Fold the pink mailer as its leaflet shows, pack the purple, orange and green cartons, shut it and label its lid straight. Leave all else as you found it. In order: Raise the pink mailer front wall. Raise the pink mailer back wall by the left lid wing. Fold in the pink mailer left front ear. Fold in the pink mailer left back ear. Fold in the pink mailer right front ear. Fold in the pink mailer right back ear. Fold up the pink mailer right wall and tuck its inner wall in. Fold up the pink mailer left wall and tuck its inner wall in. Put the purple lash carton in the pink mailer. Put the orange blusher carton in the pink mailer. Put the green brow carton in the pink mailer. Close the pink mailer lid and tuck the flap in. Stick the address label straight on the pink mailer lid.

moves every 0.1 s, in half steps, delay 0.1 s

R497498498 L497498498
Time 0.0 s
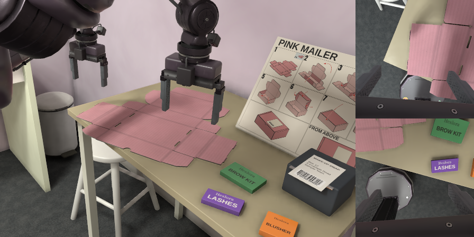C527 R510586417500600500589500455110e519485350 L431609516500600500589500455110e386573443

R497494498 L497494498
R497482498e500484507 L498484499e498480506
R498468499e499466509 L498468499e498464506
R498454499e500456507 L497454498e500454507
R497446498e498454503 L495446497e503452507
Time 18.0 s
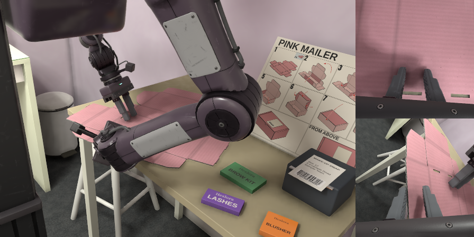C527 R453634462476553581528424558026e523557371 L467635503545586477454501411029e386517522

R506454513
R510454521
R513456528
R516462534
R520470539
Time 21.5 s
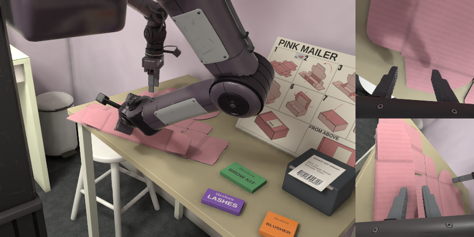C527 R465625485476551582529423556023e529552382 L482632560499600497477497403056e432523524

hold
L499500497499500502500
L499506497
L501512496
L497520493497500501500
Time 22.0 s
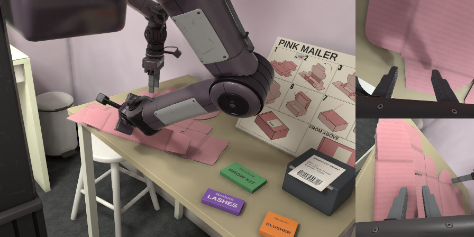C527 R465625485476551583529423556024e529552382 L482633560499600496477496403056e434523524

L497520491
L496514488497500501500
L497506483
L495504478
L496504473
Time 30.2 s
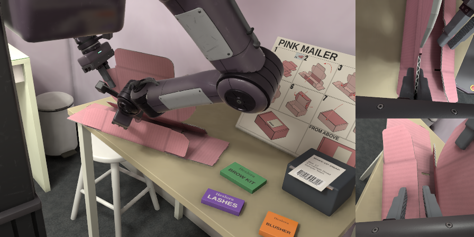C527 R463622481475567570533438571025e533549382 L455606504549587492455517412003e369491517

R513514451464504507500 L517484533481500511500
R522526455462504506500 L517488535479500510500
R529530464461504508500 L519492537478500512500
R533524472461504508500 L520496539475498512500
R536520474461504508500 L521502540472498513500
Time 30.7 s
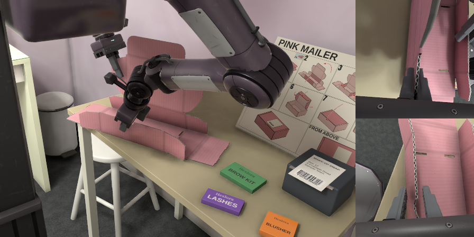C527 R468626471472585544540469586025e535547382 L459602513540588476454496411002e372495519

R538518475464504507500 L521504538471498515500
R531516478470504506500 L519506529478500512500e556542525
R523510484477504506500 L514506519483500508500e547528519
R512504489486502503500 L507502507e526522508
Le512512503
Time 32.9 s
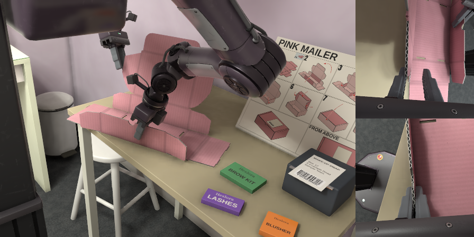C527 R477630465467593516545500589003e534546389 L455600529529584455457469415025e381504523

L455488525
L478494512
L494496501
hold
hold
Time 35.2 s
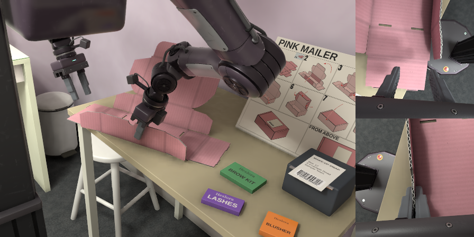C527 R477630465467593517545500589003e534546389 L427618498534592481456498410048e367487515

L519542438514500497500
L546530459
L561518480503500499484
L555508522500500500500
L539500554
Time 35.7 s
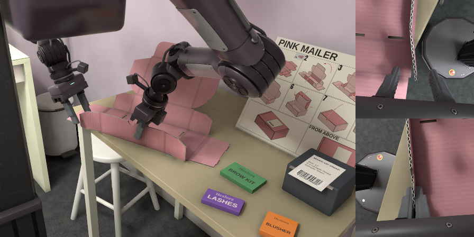C527 R477630465467593517545500589003e534546389 L435629485536593489456507411048e373503518

L543498562
L556498549
L570498525
L575496502
L573498474
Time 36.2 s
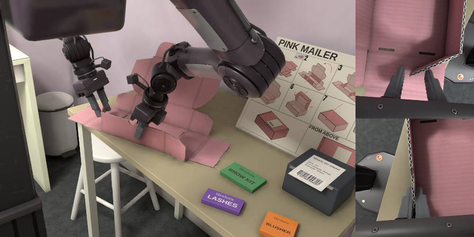C527 R477630465467593517546500589003e534546389 L450629497536593489456507411033e378508520

L561500451
L543498435
L522498431e525530502
L507498452
L499498487498498499500
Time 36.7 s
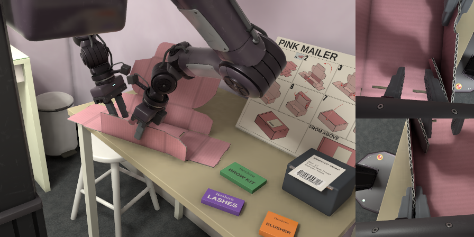C527 R477630465467593516545500589003e534546389 L462629485536593489456507411032e384516521

L481498526490490501500
L464496558482482502500
L452492569478478500500
L444490566478476500468
L434490564477476502500
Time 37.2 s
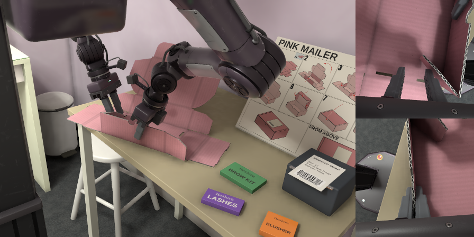C527 R477630465467593517545500589003e534546389 L456628494537591483466496406032e379510521

L435488565477476502500
L456490578478476500500
L478496591478476500500
L497500599479478503500
L511506596482482502500
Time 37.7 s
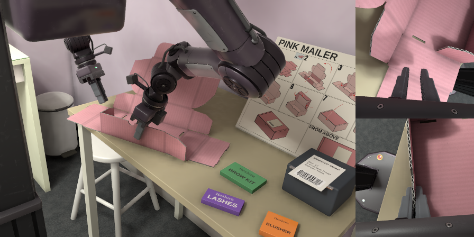C527 R477630465467593517545500589003e534546389 L442626515542587473489476404011e374501520

L530516577488488500500
L544526553
L553524514
L546516473502498501500
L517492452499488502500
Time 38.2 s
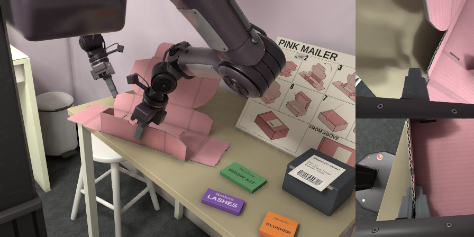C527 R477630465467593516545500589003e534546389 L453631532544584469498466406000e384513523

L487470443494476501500
L482466443489466502500
L495470442487460501500
L516476443486458500500
L528482447484458499500
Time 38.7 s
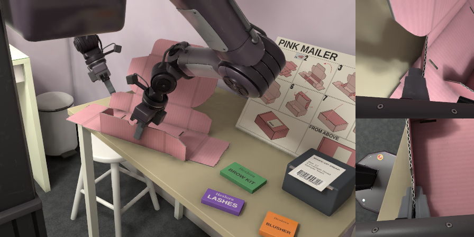C527 R477630465467593516545500589003e534546389 L452626519549583474521460411000e376505520

R501500498502500501500 L539488452484460499500
L545494458481460500500
L554500469482462498500e518528505
R498500499 L560506482485466497500
L566516498489480498500
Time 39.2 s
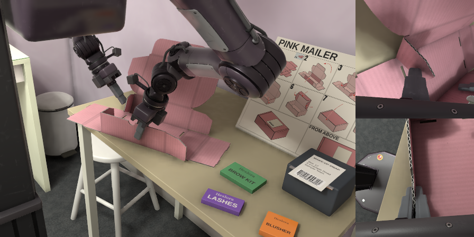C527 R477630465467593517545500589003e534546389 L463624508558579482552447433000e377508520

L561522509494492498500
L539514509
L509502501
L475480498503502499500
L452464493504506501500
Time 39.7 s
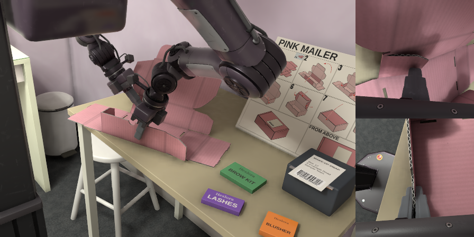C527 R477630465467593517546500589003e534546389 L475627509561578484557443441000e383516521

L454464486509516504500
L469472482514528504500
L482478481517536507500
L487482480521542509500
L489484476523544508500
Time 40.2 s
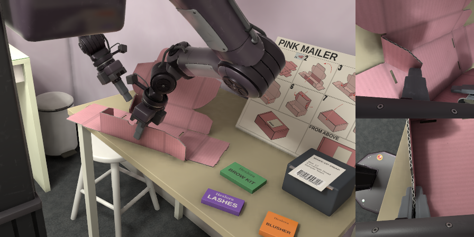C527 R477630465467593517545500589003e534546389 L465619506555582481546451426000e377506520

L488484475523544508500
L487484477521544509500
L487484477521544509500
L488484475522544507500
L487486477523542508500
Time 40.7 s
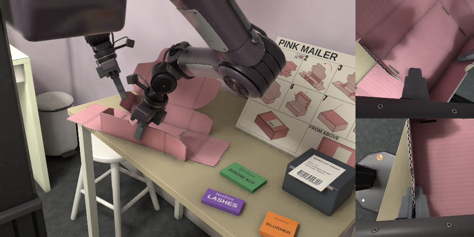C527 R477630465467593517545500589003e534546389 L462615499538590479509474404000e377504521

L485484483522542510500
L481484490521544509540
L477486502521544509540
L476488511522542507540
L481492514519534508540
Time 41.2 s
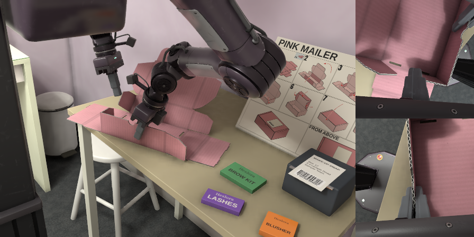C527 R477630465467593517545500589003e534546389 L457611497524596485474492404000e378504522

L485494512513524506540
L494496506508514503540
L497498501502504501527
L499500497500500500500
hold
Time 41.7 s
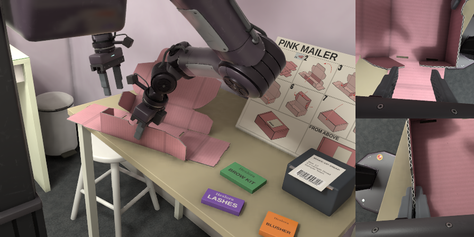C527 R477630465467593517545500589003e534546389 L454610500518598491455500411059e378504522

hold
hold
L507504507
L516510523
L525516535
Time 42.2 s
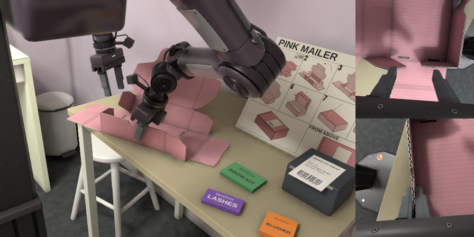C527 R477630465467593517545500589003e534546389 L456612503518598491455500411059e380505522

L527520539e527518510
L520522528e525516509
L510522514
L499514494
L492510480
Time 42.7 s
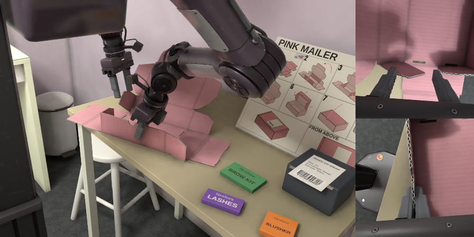C527 R477630465467593517545500589003e534546389 L460616510519598491455501410059e384508524

L489510473
L487510472
L487512472
L488514475
L488514478
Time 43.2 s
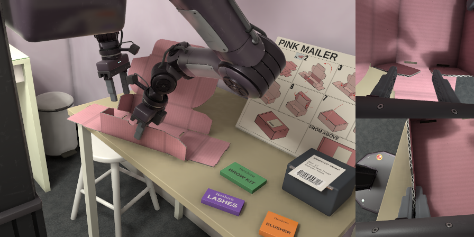C527 R477630465467593517545500589003e534546389 L458617504519598492455501411059e383508523

L488516478
L488518478
R499500497499500502530 L490518479
L490520482
L491520485
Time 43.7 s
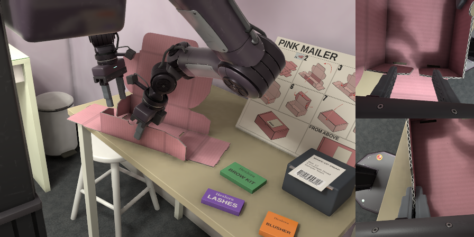C527 R477630465467593517545500589003e534546390 L456619498519598492455501411058e383509523

L492520490
L492522490
L492522490
R504498498
R521496490503500499500 L492522490
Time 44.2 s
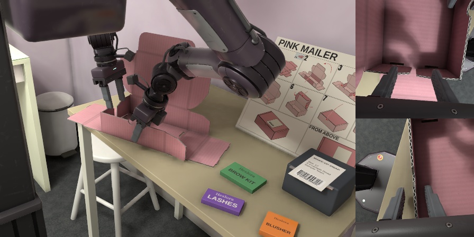C527 R477631465467593516545500589033e534546390 L456620497519598492455501411056e383510523

R540496479
R560496470504500498500
R574496465504500498500
R577494460504498498500
R578494458506498499500
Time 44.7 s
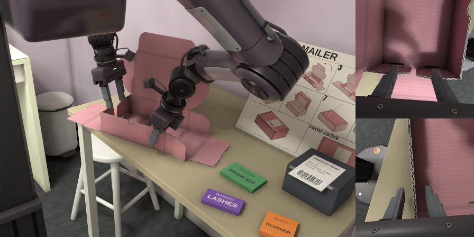C527 R494630456468593519545497589033e541542377 L456620497519598492455501411056e383510523

R577494460506500499500e531468446
R574494467504500498500
R562496505
R544500546
R519500570
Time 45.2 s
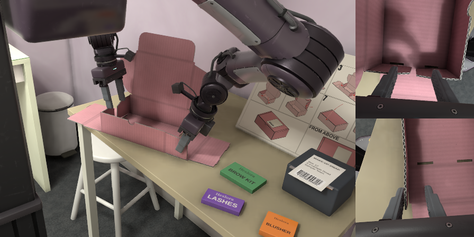C527 R511629455469592522544493589033e546536372 L456620497519598492455501411056e383510523

R498498575
R475498570
R454498559
R437498538
R427500517
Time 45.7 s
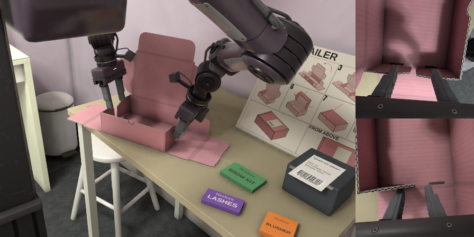C527 R503629472469593522544494589033e541539388 L456620497519598492455501411056e382510523

R426500492
R432498477
R459498478
R492500490502502501500
R535500501500510507500
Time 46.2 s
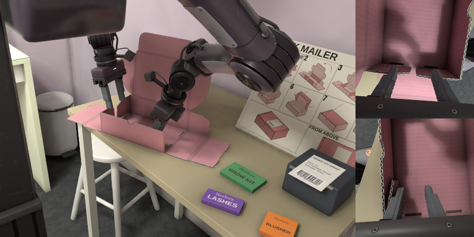C527 R490628469469592523545493589032e538543387 L456620497519598491455501411057e383510523

R567498508500518512500
R553496506499514509500
R518498502501506503500
hold
R498500499500500500500
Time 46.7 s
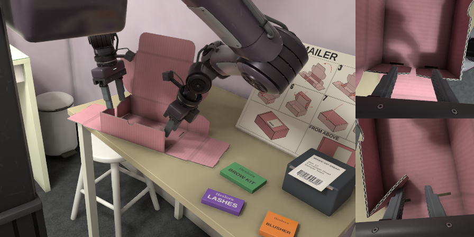C527 R500628470466591525553496584033e540542384 L456620497519598492455501411056e382510523

hold
hold
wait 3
R500500500
hold
hold
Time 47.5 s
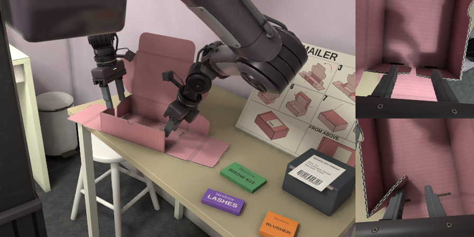C527 R500628470466591525553496585033e540542384 L456620497519598492455501411056e383510523

hold
R538496496500510507500
R578490491500522514467e521482471
R600488487499526516500
R601488488500526514500
R599488510500526514500
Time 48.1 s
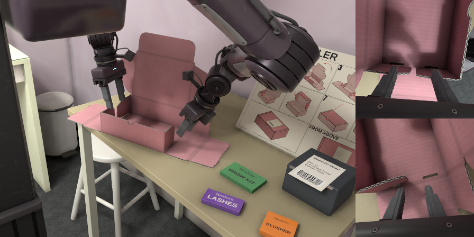C527 R516626469462587530566502575032e544538378 L456620497519598492455501411056e383510523

R593492537500524514500
R574500563500516512500
R550508576498508506500
R508510572500504500500
R470510552501504498500
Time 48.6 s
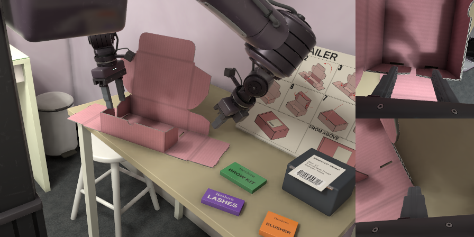C527 R536626483458583536576510564000e541535396 L456620497519598492455501411056e382510523

R456510509499510502500
R459504468497518508500
R459504446497528512500
R453502448495536518500
R445502464495540523500
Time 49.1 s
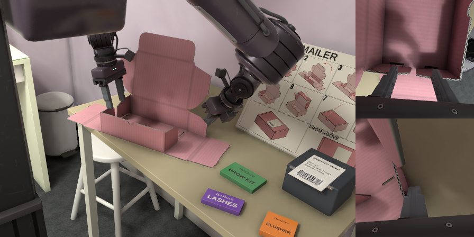C527 R526628481460582540583515554000e540541386 L456620497519598492455501411056e383510523

R439504479495540523500
R436504496495540523500
R438504507495538526500e469528475
R441502524495536526500e468526494
R449502538496532524500
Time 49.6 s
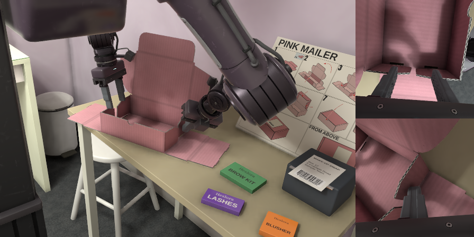C527 R509629477460575553591538515000e531552371 L456620497519598492455501411056e383510523

R459500555498522518500
R471498562
R485498545
R496498514
R508492477
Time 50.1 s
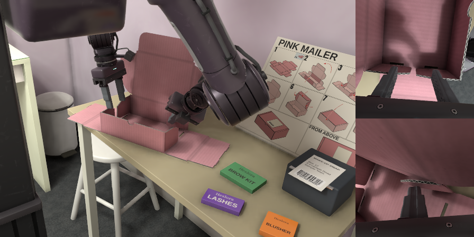C527 R501629490460572557588548503000e526554380 L456620497519598491455501411056e383510523

R517482449499498497500
R515466441494500494500
R505448446488502492500
R499436454481506490500
R503436456477508487540
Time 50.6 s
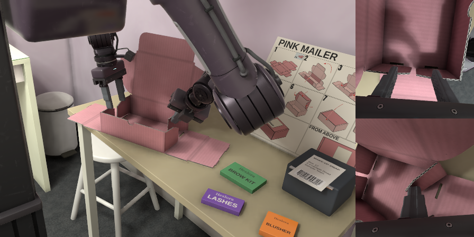C527 R503620477464577552590543499000e531552367 L456620497519598492455501411056e383510523

R535462458476508486540e530476498
R572496456474510488540e533472505
R592512455474510488540
R595516455474510488540
R593518456474510485536
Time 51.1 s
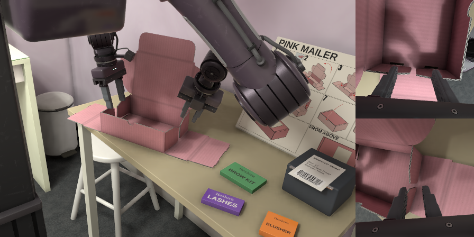C527 R519615466478591536594530482039e539545367 L456620497519598492455501411056e383510523

R592518458474510485500
R591518457474510488500
R590520458474510488500
R579536463476510486500
R562552471476508486500
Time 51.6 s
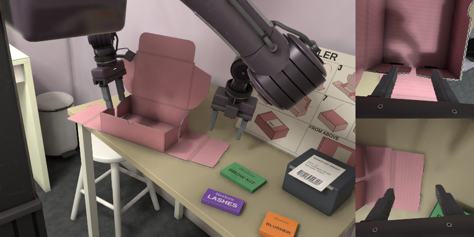C527 R541620455491598516594514469068e543541371 L456620497519598492455501411057e383510523

R540554479479508488500
R521544490485506490500
R506528494490502493500
hold
hold
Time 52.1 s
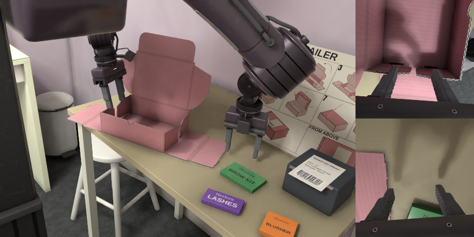C527 R551632450500600499593500462068e541541380 L456620497519598492455501411057e383510523

hold
R499506497500502500500
R498514496
R493520496502502501500
R492520495502502501500
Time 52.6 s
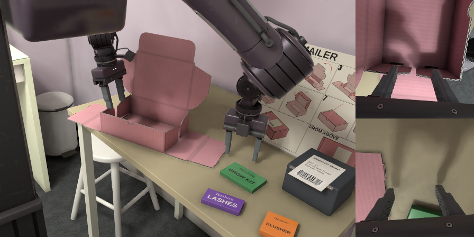C527 R551635450500600500592500461068e541542380 L456620497519598492455501411057e383510523

R491516496500502500500
R488510500
R485506505
R484504506
R484504506
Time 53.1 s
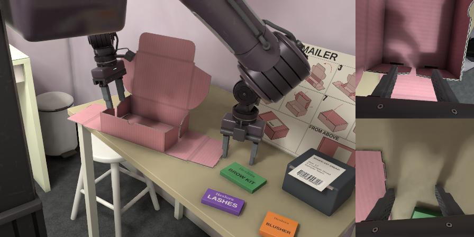C527 R549637449500600500592500460067e540543380 L456620497519598492455501411056e383510523

R488502504503500499500
R488498504513500499500
R488490504523502498500
R484482502529508503500
R482478502532512509500
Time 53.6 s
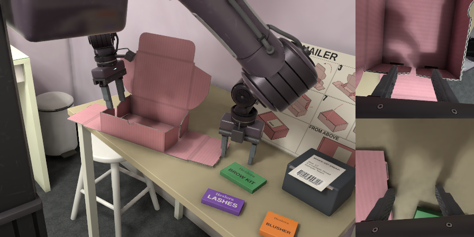C527 R549636449502599511591502458067e540544373 L456620497519598492455501411056e383510523

R479478503528516519500
R476478503523518527500
R474476507518510534500e502494479
R471472512518500538500
R466466518519492537500
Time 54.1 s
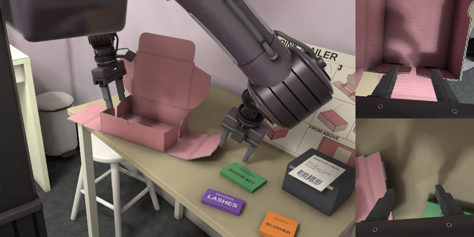C527 R545629450484593533581531450067e540543358 L456620497519598492455501411057e383510523

R459464523523488534500
R450470529524492533500
R444478535525498535500
R442488541525502535500
R441498542523504534500
